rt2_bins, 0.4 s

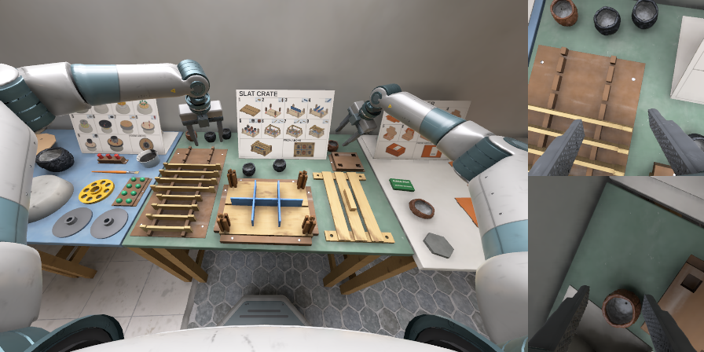R 828 -374 76, 37 15 -92, -87 -29 -40, 69. L 699 218 155, 26 12 -96, 31 -95 -4, 84. Base. Head 0 49. Camera 135 -1 586, 66 0 -75, 0 -100 0

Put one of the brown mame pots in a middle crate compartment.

0 123 133 128 150 140 80 117 187 174 121 133 111 149 88 128 128 128 128 128
